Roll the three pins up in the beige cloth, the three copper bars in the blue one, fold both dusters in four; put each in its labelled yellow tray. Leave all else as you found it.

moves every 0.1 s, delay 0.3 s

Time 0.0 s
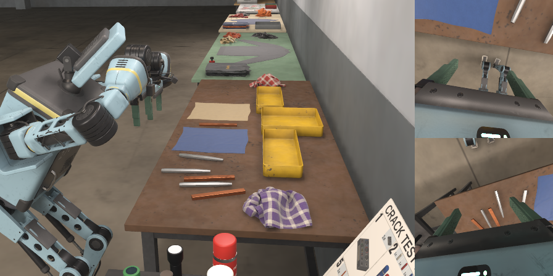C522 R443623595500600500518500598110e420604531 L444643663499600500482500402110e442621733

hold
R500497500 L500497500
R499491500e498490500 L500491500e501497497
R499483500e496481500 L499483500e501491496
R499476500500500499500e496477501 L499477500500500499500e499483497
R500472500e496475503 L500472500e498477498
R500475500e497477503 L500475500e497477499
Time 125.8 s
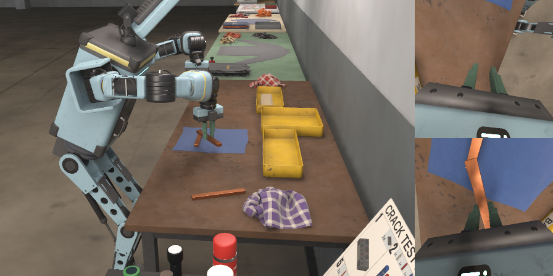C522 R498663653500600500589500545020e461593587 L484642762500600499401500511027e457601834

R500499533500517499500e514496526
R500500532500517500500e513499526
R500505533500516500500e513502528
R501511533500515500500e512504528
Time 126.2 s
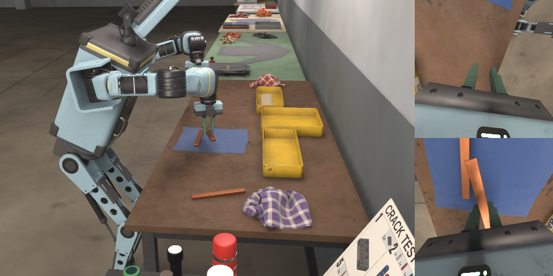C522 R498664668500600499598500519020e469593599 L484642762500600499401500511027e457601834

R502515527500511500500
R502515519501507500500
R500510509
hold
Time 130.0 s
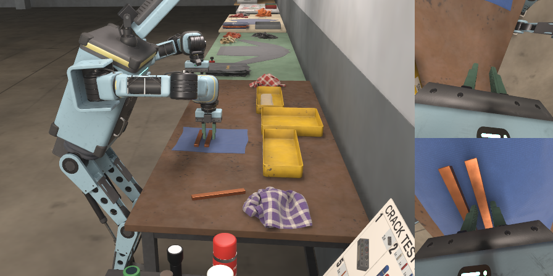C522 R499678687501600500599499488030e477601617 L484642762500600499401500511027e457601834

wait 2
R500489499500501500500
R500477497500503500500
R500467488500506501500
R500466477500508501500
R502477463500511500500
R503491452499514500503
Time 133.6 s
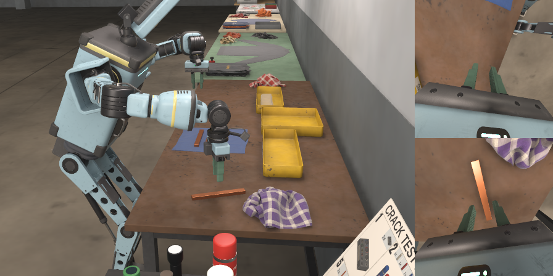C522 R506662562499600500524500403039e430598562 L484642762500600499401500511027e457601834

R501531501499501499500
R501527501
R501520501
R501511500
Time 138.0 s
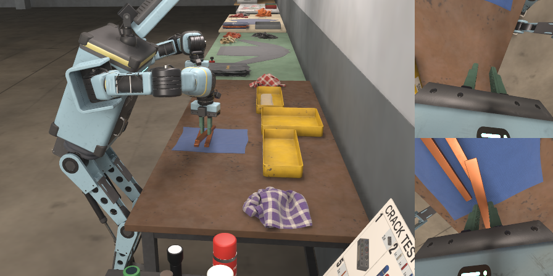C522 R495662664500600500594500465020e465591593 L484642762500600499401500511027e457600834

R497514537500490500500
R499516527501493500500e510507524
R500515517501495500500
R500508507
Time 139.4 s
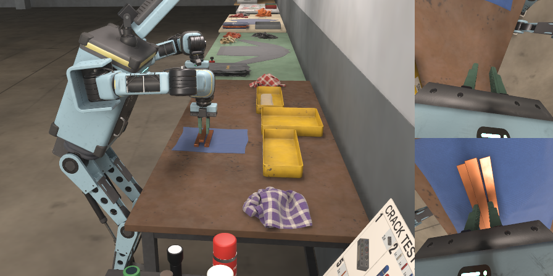C522 R493672688500600500599500488020e477597615 L484642762500600499401500511027e457601834

hold
hold
R500499500
R500500500
R500501500
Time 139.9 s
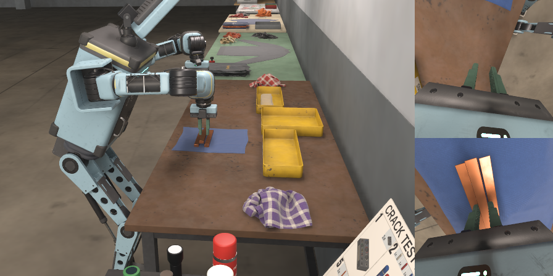C522 R493673688500600500599500488020e477598616 L484642762500600499401500511027e457601834

R500501500
R500501500
R500501500
R499501500
R499501500
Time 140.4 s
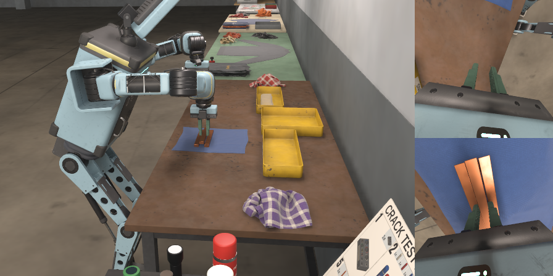C522 R493674688500600500599500488020e477598616 L484642762500600499401500511027e457601834

R500501500
R500501500
R500501500
R500501500
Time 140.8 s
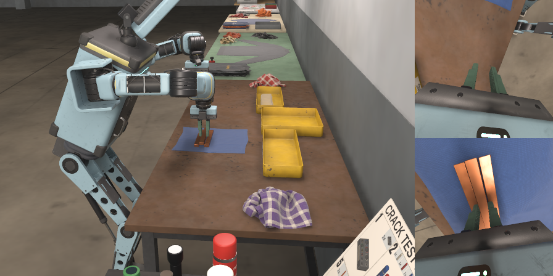C522 R493675688500600500599500488020e477598616 L484642762500600499401500511027e457601834

R500501500
R500501500
R500499500
hold
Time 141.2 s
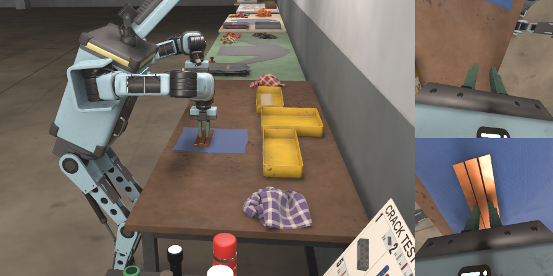C522 R493676688500600500599500488020e477599616 L484642762500600499401500511027e457601834

hold
hold
hold
hold
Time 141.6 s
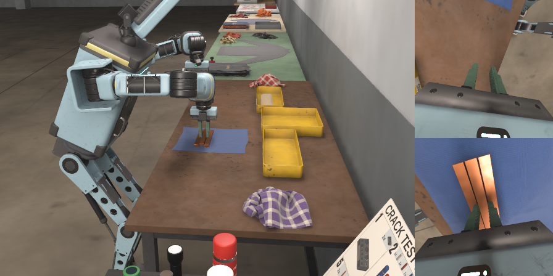C522 R493676688500600500599500488020e477599616 L484642762500600499401500511027e457601834

R500500501500500500514
R500499501500500500506
hold
hold
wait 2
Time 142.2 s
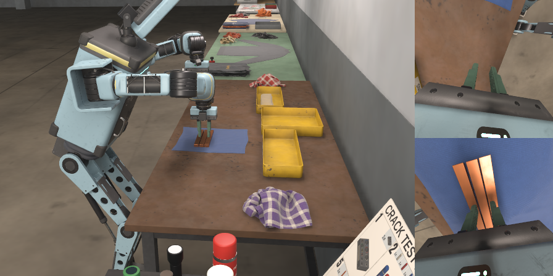C522 R493675688500600500599500488026e477599616 L484642762500600499401500511027e457601834

hold
R500492499 L498504492
R499483498 L496509482
R494478494501500501500 L494515472
R488480490 L492519465501499500500
R482487485500501501500 L491520460
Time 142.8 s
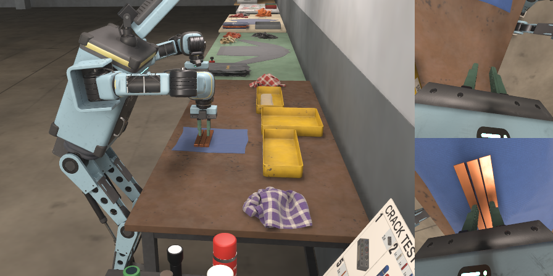C522 R493673688501600500599499488026e477598616 L484643759500600499401500511027e458601833

R477494482 L490520460
R474499480500501500500 L490520461e530506464
R473500480500501500500 L490520461499499500500
R473500480 L491519461
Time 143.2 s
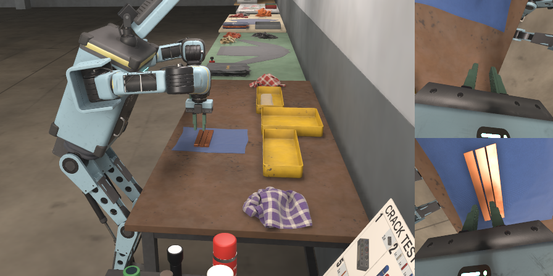C522 R487666683499600500599501487026e474594610 L480651744500600501401500510027e471603823

R474501480500501500500 L491521461
R475507482e490499483 L491525465
R478513485 L492529470
R484516490 L495527480
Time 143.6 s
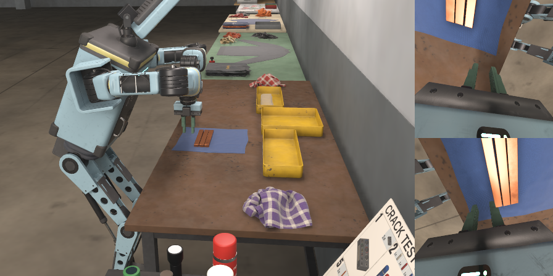C522 R476666674500600500599500486026e470593601 L476660727500600500400500509027e483607806

R490516495 L497523489
R496509498 L500512496
R499503500
hold
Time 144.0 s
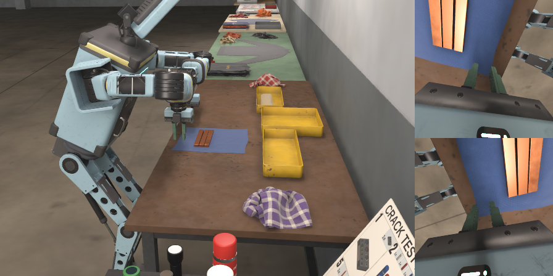C522 R467672668500600501599500486026e467594594 L473672716500600500400500510027e489615792

L499500500
R500501500 L499502500
R500508500 L498509501
R500515500499500500500 L497515501500499500500
R501511500 L498512501
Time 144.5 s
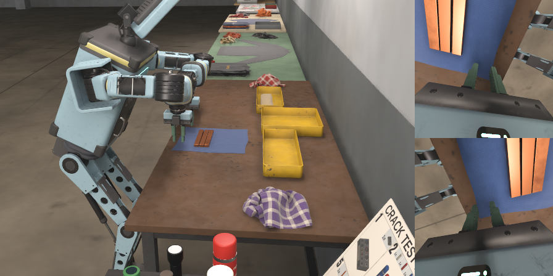C522 R467673668500600500599500486026e467596594 L473674715500600500400500509027e489617791

R501504500
hold
hold
L500500500
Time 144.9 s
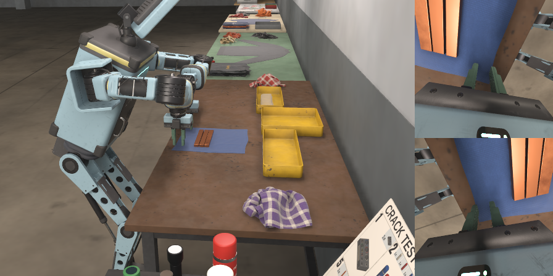C522 R467677668500600500599500486026e468599595 L472678715500600500400500509027e489620791

R500501500 L500501500
R500502500 L500502500
R500502500 L500503500
R500502500 L500503500
R500503500 L501503500
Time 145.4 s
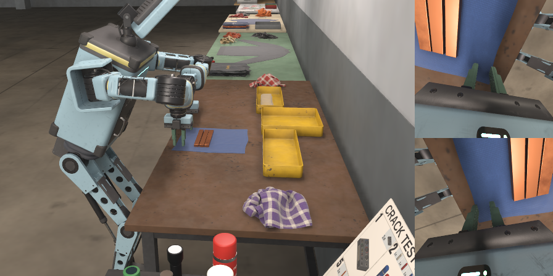C522 R467678668500600500599500486026e468599595 L472679716500600500400500509027e489620792

R500503500 L501502500
R500503500 L500503500
hold
L500503500500500500497
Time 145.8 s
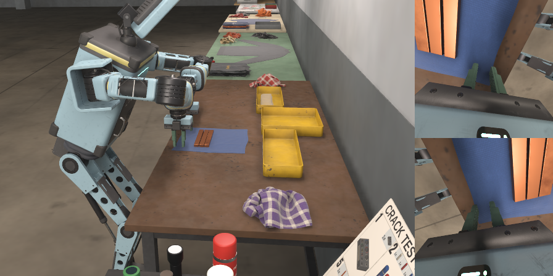C522 R467679668500600500599500486026e468600595 L472680716500600500400500509027e488621792

hold
R500502500 L501502500
hold
hold
R500502500500500501493 L502502500500500500496
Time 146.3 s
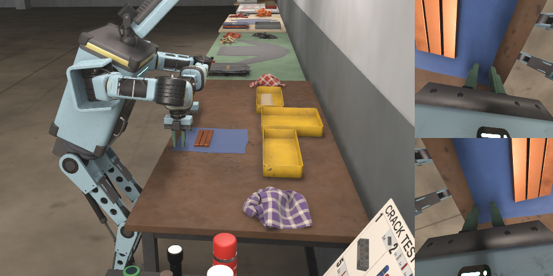C522 R467679668500600500599500486026e468600595 L472680716500600500400500509024e488621792

R501502500500500501490 L502502500500500500490
R502502500 L503502500500500500496
R501502500500500500496 L502502500500500500497
R502502500 L502502500
R501502500500500500495 L503502500500500500493
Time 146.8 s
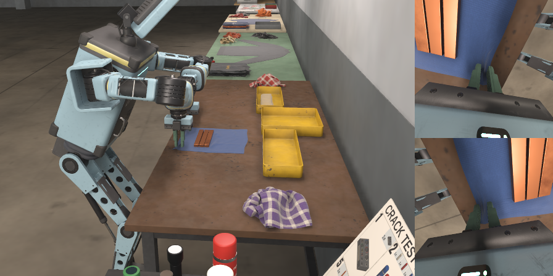C522 R467679668499600500599501486016e468600595 L472680715500600500400500509015e488621792

R502502499 L503502500
R502502499500500500503 L503502500500500500503
R502502499
hold
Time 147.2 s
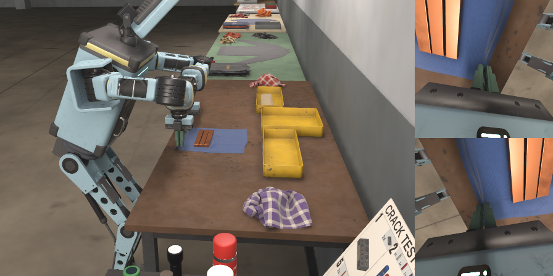C522 R468679668500600500599500486005e468600595 L473680715499600500400499509005e488621792

L501502500
R501502500500500500495 L501502500500499499495
hold
R502502500 L501502500500500500500
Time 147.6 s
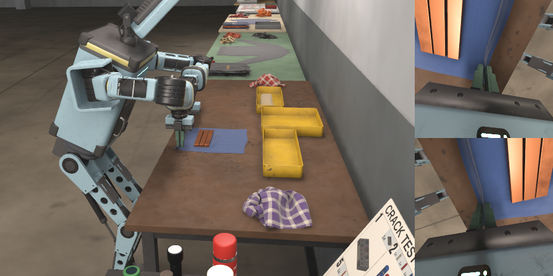C522 R468679668500600500599500486007e468600595 L474680715499600500400499509006e488621792

hold
L501502500
hold
hold
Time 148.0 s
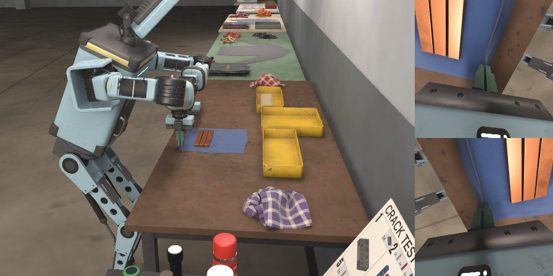C522 R469679668500600500599500486002e468600595 L474680715500600500400500509002e488621792

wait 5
R501498499500500501500 L502498500
R503494499500500502500 L503494500501500501500
R505489499500501502500 L504488500501500503500
R506485499500501503500 L505485499500500504500
R508484499501500505500 L507485499500500505500
R510486499501500506500 L509486499501500506500
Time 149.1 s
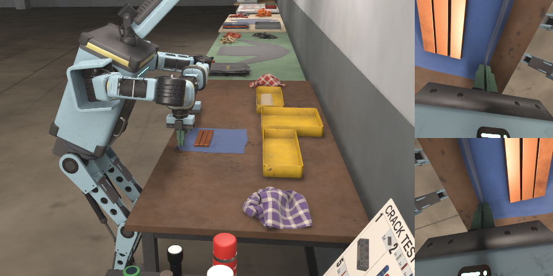C522 R469678668498600500599502486002e467599595 L474679715499600500400499509002e489620792

R512488499501500506500 L512487499501500506500
R513489498500500506500 L513489498501500506500
R515491498500500506500 L514492498501500506500
R516494498501500506500 L515494498501500505500
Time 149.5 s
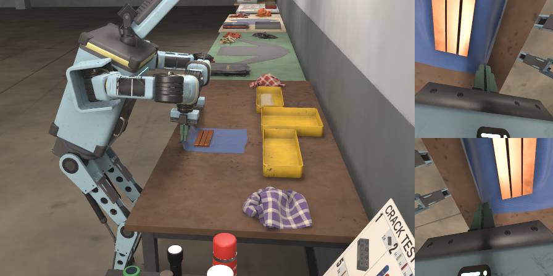C522 R473671668492600501599508485002e466597593 L477672715492600501401492509002e489617792

R517498498501500506500 L516497498500500505500
R517499498501500505500 L516499498500500506500
R516502498500500505500 L516502499501500506500
R516504498500500506500e505504507 L516504498501500505500
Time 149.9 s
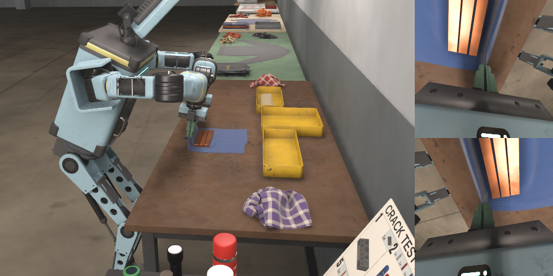C522 R479667667483598502597517485002e467596594 L484668714483599502402483508002e490615791

R516507498501500506500e505505508 L515506498501500505500
R515508498501500505500 L514508498501500505500
R514511498501500504500 L513510499501500505500
R512513498500500504500 L511513499500500504500
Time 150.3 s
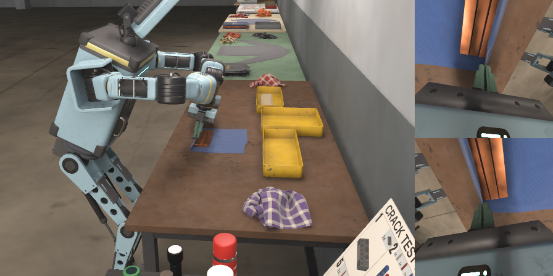C522 R486668666474597503596526485002e468598597 L491669713475597503404475508002e490616788

R510510499500500503500 L509510499500500503500
R506508499500500502500 L506508500
R503504499 L503504500
L501501500500500500500
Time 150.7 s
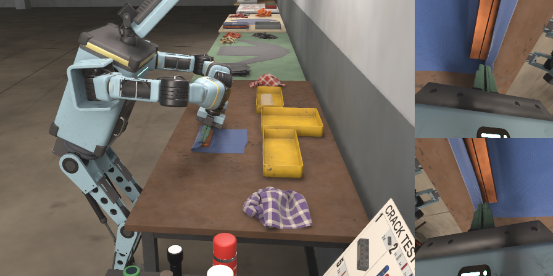C522 R492672665467594504593533486002e470602600 L496673713468595504406468508002e491618785

L501500500
hold
R501500500 L501500500
R503499500500500498500 L503499499500500498500
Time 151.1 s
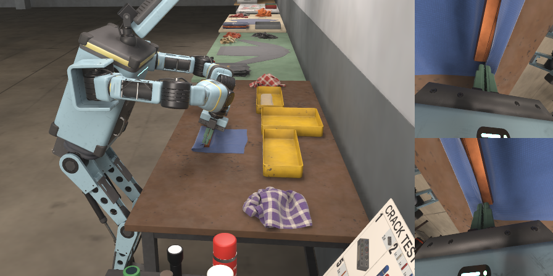C522 R494674665466594504593535486002e471604601 L498675712466594504406466508002e491619784

R505498500500499496514 L504498499500500497515
L503499499500500498514
hold
hold
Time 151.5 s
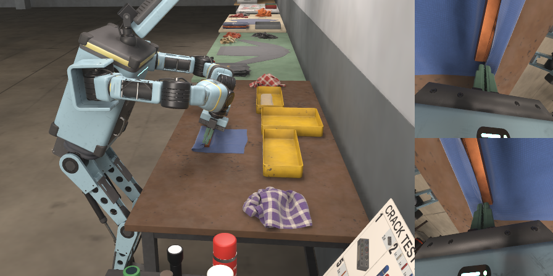C522 R494674665466594504593534486002e471604601 L498675712466594504406466508002e491619784

hold
hold
hold
hold
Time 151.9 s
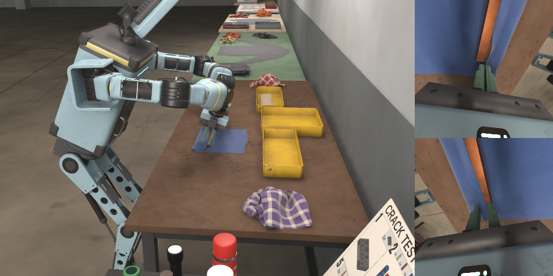C522 R495673665469595504594531487016e471603601 L499675712469595504405469508005e491619784

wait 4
R504501500500500498500 L506500500499500498500
R509501499499500495500 L512501499499500495500
R515501498499501494500 L518501499499500494500e502494499
R520501497499501494500 L522501498499500494500
R523500497499500495500 L525499497499500494500
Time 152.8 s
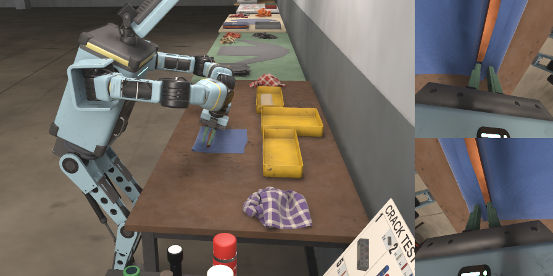C522 R496674665470595504594530487016e471603601 L500675712470595503405470508016e491619784

R525496497500499495505 L524496497499500495505
R523493497500500495500 L522493497499500495500
R521490498499500495503 L522489497500500495504
R521488498499500494500e502490506 L521487497500500494500
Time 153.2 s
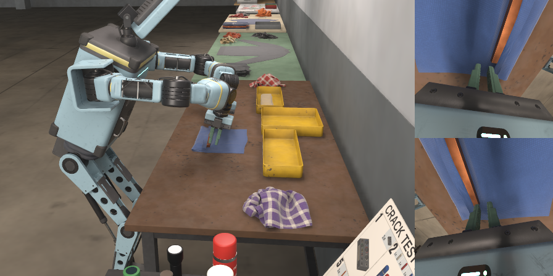C522 R504674664478598502597522486016e472602602 L509675711479598502403478509016e492617782

R522488497499500494500e501489505 L521488497499500494500
R523491495499500494500 L522491497499500494500
R523495495499500494500 L523494496499500494500
R524496495500500494500 L524495495499500494500
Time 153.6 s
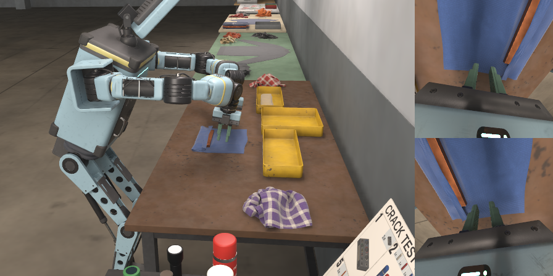C522 R514670663486599502598514486024e473600605 L519671710486599501401486509025e493614779

R524497495500500494500 L524497495500500494500
R519498496499500495500 L519498496500500495500
R514499497499500496500 L513499497500500496500
R507499498 L508499499
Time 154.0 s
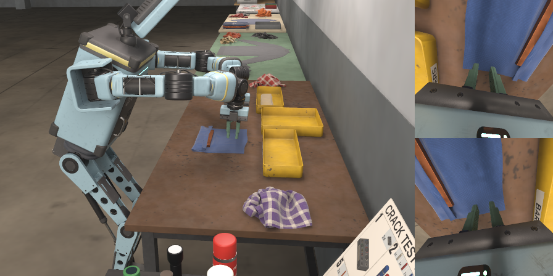C522 R524667661494600501599506486024e474598607 L529668708494600500401495509025e494612776

R502500499
hold
hold
R490501503 L490501500
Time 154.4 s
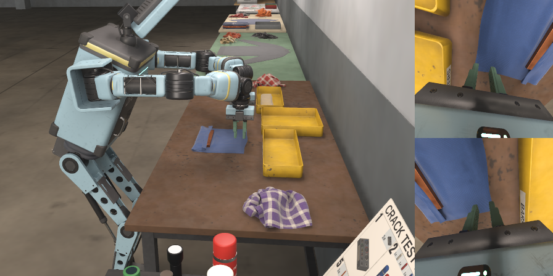C522 R530666660500600500599500485024e474598608 L535667707500600500400500509025e494611773

R480502505 L479502500500501500500e499499512
R469502507500499500500 L468503500e498499516
R461502509 L460503500500501500500e497501517
R456502511500499500500 L456503500
